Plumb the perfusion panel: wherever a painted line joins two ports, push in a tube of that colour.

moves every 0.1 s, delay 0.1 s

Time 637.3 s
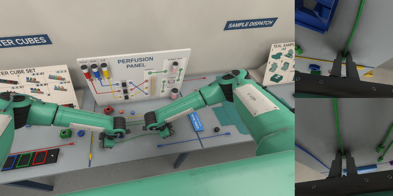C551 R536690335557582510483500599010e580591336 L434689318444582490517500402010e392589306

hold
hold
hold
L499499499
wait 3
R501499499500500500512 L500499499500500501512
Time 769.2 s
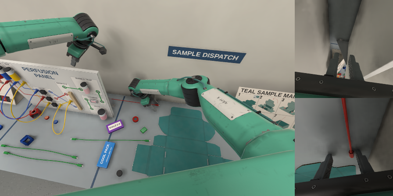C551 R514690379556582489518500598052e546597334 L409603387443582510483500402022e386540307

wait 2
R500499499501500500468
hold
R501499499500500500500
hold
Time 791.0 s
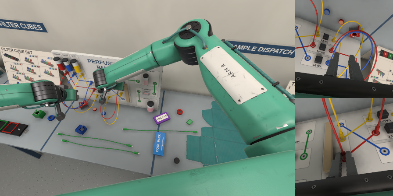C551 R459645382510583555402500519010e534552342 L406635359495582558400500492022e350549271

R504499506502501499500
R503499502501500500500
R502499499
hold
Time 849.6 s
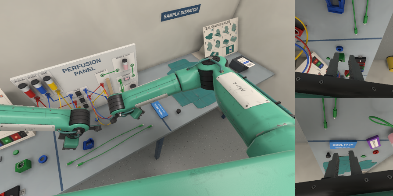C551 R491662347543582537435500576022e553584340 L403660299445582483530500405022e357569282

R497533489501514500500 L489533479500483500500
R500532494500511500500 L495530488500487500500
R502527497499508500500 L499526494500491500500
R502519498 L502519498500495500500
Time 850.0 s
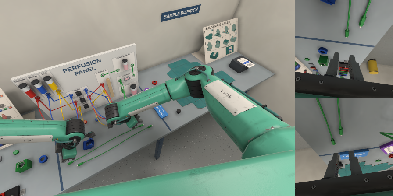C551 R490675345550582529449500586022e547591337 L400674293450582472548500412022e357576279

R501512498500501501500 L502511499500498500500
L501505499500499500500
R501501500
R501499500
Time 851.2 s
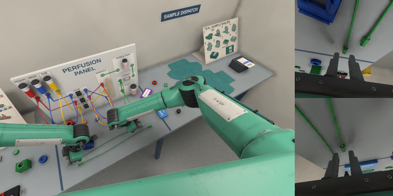C551 R490688345552582526456500590022e543599333 L400687294451582470552500415022e361584281

R501509499 L501508499
R501504499500500500500 L501504499
hold
L501500500
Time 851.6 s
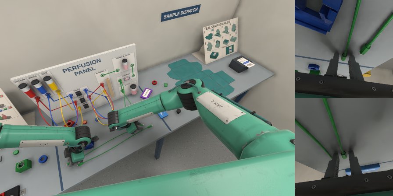C551 R490690345552581526456500590022e543600333 L400689294451582470552500415022e361585281

hold
hold
L500500498
L499501498
L499500498
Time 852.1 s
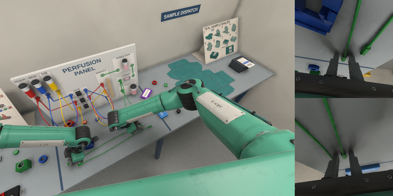C551 R490690345552581526456500590022e542600333 L400689294451582470552500415022e361585281

L499500498
hold
hold
R501500499500500500478 L499500499500499500478
hold
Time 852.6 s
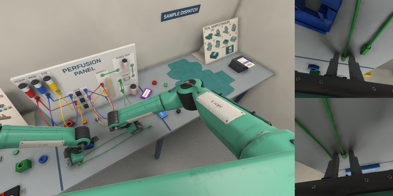C551 R490690344552581526456500590012e542600333 L399689294452582470553500415011e361585281

hold
hold
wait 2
R501496500 L501496499
R500491499500499501500 L501490499500501501500e500493503
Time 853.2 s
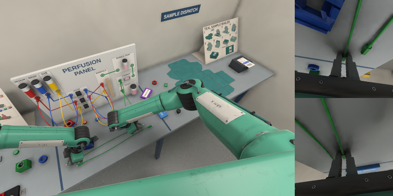C551 R490689345552582526456500590010e542600333 L400688294451582470553500415010e361585281

R499480499500497501500 L502480501500503501500
R499471499500495500500 L504471502500506500500
R498465501500491500500 L507463506500510500500
R497463504500487500500 L509460511500513500500
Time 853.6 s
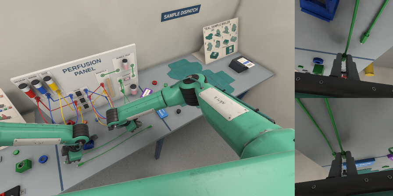C551 R488677345548582531446500584010e545593336 L401676296448582476543500410010e359579281

R498467511500483500500 L513462518500517500500
R499473517500481499500 L517466525500519501500
R500479523500481499500 L521471530500520501500
R502483526500481500500 L524474534500520500500e520482526
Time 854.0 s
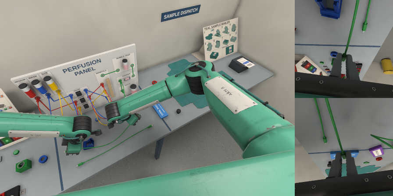C551 R488667353539582543426500567010e548582340 L408662307443582491517500401010e362571288

R502486527500480500500 L525475535500520500500
R502486526500480500500 L525474535500520500500
R501485526500480500500 L525474535500520500500
R501485526500480500500 L525475535500520500500
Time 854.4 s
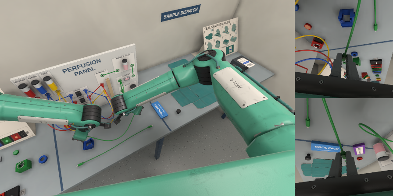C551 R488662363526582551411500546010e555573343 L417653320443582505491500400010e370563297

R501486526500480500500 L526475535501520500500
R502486526500480500500 L526475535501520500500
R501485526500480500500 L525475534500519500500
R501486525500481500500 L525476533500519500500
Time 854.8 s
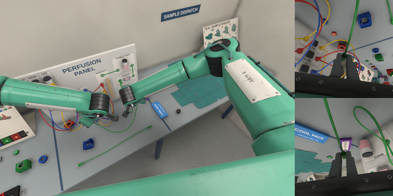C551 R488657374510582556402500518010e563565344 L428643335447582521463500407010e377555303

R501486523500482500500 L525477533501519500500
R501486522501482500500 L524477532501519500500
R501487522500482500500 L523478530500518500500
R500488521500483500500 L523478528500517500500
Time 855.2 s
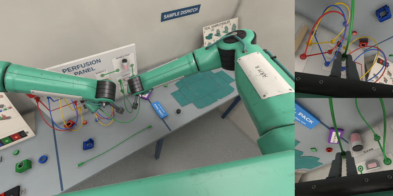C551 R488651386493582557401500488010e570559344 L439632351455582536437500422010e383548306

R500489520500484500500 L521479527500516500500
R500490518500485500500 L520481526500515499500
R498493519500486500500 L518483524500514499500
R495497519500487500500 L517484522501513500500e508489503
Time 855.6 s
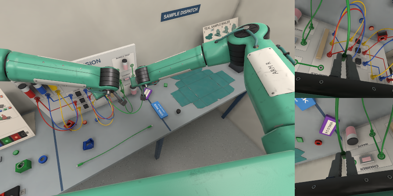C551 R487648394481582554406500467010e574555343 L447625362464582545422500438010e386543308

R491502520500488500500 L514487520501512500500
R488505521500489500500 L509490519500510500500
R488506520500492500500 L503495517500508500500
R489505518500494500500 L499498515500505500500
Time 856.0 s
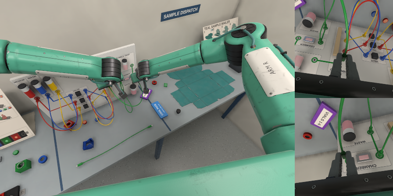C551 R482650402474582551411499455010e571556343 L450621369470582549414499448010e388540308

R491503513500496500500 L498500511500503499500
R494501508 L498501508
R498499503
hold
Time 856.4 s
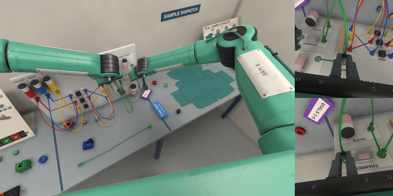C551 R480651407472582549412499452010e567557344 L449622373472582550413500451010e388541308

hold
hold
L499499499
hold
L500499499
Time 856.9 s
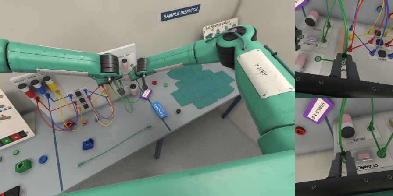C551 R480651407472582550412499452010e567557344 L449622373472582550413500450010e387541308

R500499498
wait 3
R499500501
R497501503500499501500
R497501503
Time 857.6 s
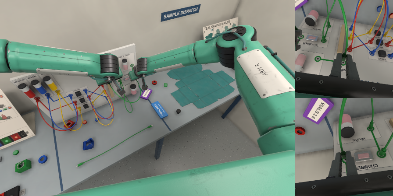C551 R479651407472582549412499452010e566558344 L449622373472582550413500450010e388541308

R498500503
R498499503
R498499503
R497499504
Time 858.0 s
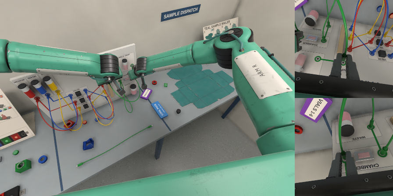C551 R478652409471582549413498451010e565559344 L449622373472582550413500450010e388541308

R496499506
R495499508501500501500
R495499511503500501500
R495499512504501502500
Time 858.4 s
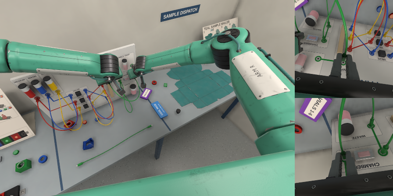C551 R477652411471582549413498451010e563560345 L449622374472582550413500450010e387541309

R495498513
R496498511
hold
R497499507502500501500
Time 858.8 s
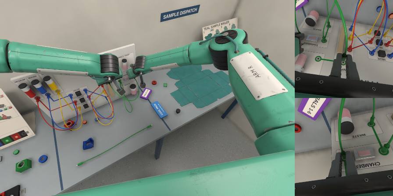C551 R476652413471582549413498451010e562560345 L449622374472582550413500450010e387541310

R499499503501500500500
R500499500
R500499498501500500500
R500499498
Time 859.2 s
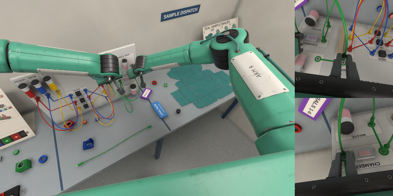C551 R477652411471582549413499451010e564559344 L449622374472582550413500450010e388541308

R500499498
hold
hold
hold
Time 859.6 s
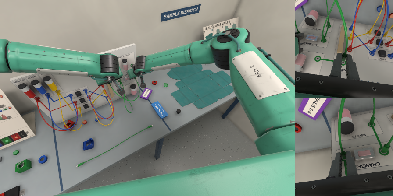C551 R477652411471582550413499451010e564559344 L449622373472582550413500450010e388541308

hold
R500499499500500500512
hold
R500498498
R502496496
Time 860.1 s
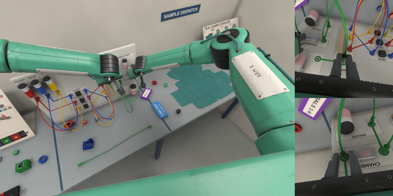C551 R477652411471582549413499451022e563559344 L449622373472582550413500450010e388541308

R505492492 L501499499
R508489487500501500500 L503499500
R514485483500503500500 L509499504
R520484481500504500500 L517500508
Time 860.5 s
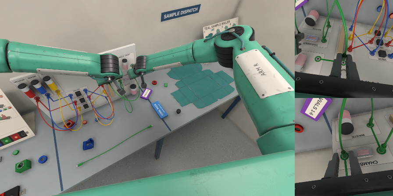C551 R480647406472582550412499453022e569555344 L450622374472582550413500450010e389541309

R530485486500505500500 L529501515
R540487493500506500500 L539501522
R549490502500506500500 L546501526
R553491508500507500500e535492491 L548501526
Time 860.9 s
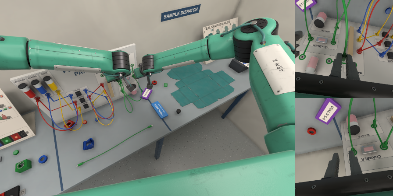C551 R496642403476582552408499460022e583550341 L465623383471582549413500450010e404544316

R553491511500507500500e533492490 L545501526
R550491510500506500500e530494490 L540501525501501500500
R549491510500506500500e529495489 L528504527
R547492509500506500500e526495489 L515507529
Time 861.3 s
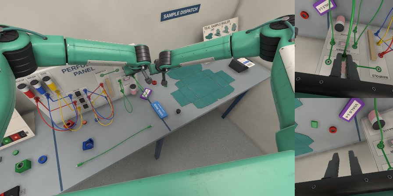C551 R517639408481582554405498469022e597547336 L481624395471582550413499451010e421549321

R540492508500505500500 L500510530
R531494507500504499500e518504492 L490509529
R519496504e512509495 L487506522
R509498501e506510498 L490502514
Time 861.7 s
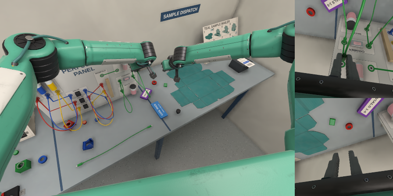C551 R530637412484582555403499475022e606548332 L480628406471582550413499451010e427554322

L495500505
hold
hold
R499499498500501500500
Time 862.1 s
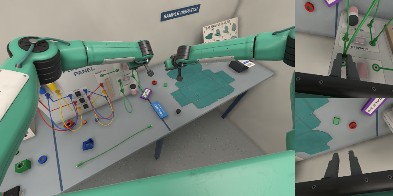C551 R532637412485582555403499475022e607548332 L479628408472582550413500451010e427555322

hold
L497499498
hold
L498499498
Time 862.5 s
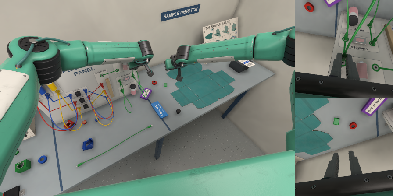C551 R532637412485582555403499475022e607548332 L478628408472582550413500451010e427555322

L499499498
hold
hold
L498499501
L496499503500499499500
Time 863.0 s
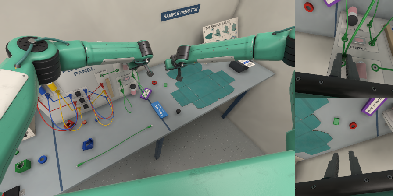C551 R532637412485582555403499475022e607548332 L478628409471582550413500451010e427555322

L496499504
L496498504
L497498504
L497499503
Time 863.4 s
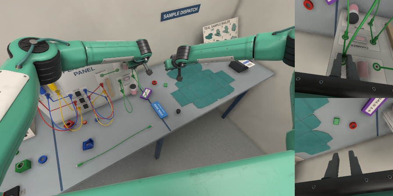C551 R532637412485582555403499475022e607548332 L477628411472582549413500450010e427555322

L495499504
L494499506501500500500
L492499509502499501500
L489499512503499502500
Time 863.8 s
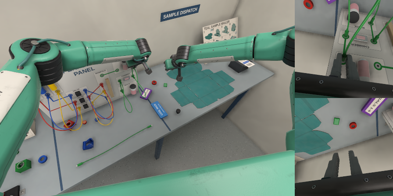C551 R532636412485582555403499475022e606549333 L476628412472582549413500450010e428556323

L487498514504499502500
L485498515
L485498515
R498500501
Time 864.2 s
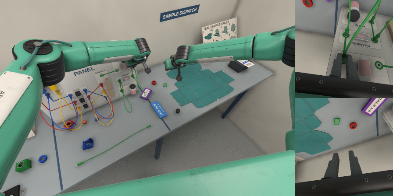C551 R531637413485582555403499475022e605549334 L475628414471582549413500450010e428557324

L490498509
L493498505503500501500
L496499502502500500500
L498499499501500500500
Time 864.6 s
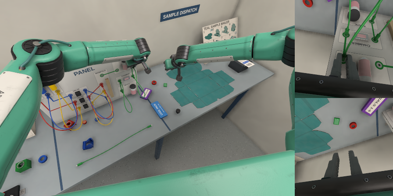C551 R531637412485582555403499475022e606549333 L475628413472582550413500450010e427556323

L498499498
hold
hold
L498499499500500500512
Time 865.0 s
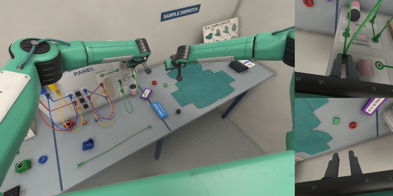C551 R532637412485582555403499475022e607548332 L476628413472582550413501450010e427556322

L498499500
L498498499
L501496495500499500500
R499499498 L503492491500498500500
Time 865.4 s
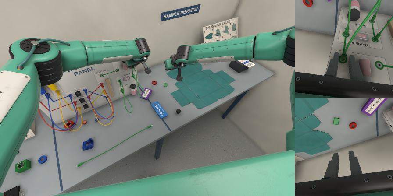C551 R532637412485582555403499475022e607548332 L476628412471582550414500450022e427555322

R499499497 L506489487500497500500
R498500494501502500500 L506487481500495500500
R496502492501504500500 L507487475500493500500
R494504488500506500500 L502491471500491500500
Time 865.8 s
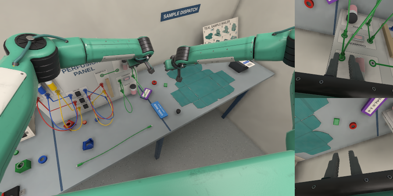C551 R531638410487582556402499479022e607549332 L479623404467582547418501443022e427551322

R492505484500507500500 L496497468500489500500
R491507481500509500500 L487504466500488500500
R490508479500510500500 L480509465499488500500
R489508477500511500500 L476513463499487500500
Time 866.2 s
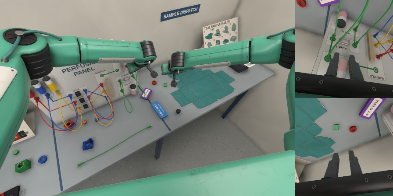C551 R528641402495582557400499492022e604552333 L473625390460582541429501430022e421549321

R489508476500511500500 L474514461500487500500
R489508476500512500500 L474514460500486500500
R489509476500512500500 L473514459499486500500
R489510474500512500500 L472515458499486501500
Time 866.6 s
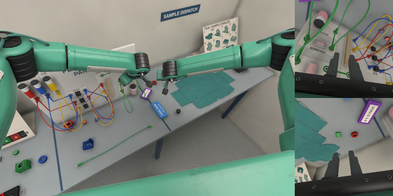C551 R524644394504582557400499508022e600555336 L464631376454582534442501418022e412551320

R489510474500512500500 L472516457499486501500
R489510473500513500500 L472517456500485500500
R488510473500513500500 L471517455500485500500
R488510473500513500500 L471516455500484500500
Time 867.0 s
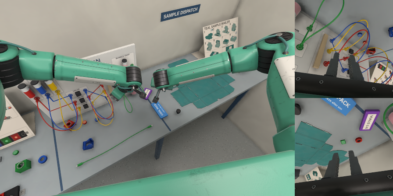C551 R519649381515582555404499528022e593560338 L451639355447582522463501407022e402555317

R488511472500513500500 L471516454499484500500
R488511471500514500500e474512507 L471518453499484500500
R487511471500514500500e474514506 L470518452499484500500e474512487
R487511470500514500500e476518504 L470518452500484500500
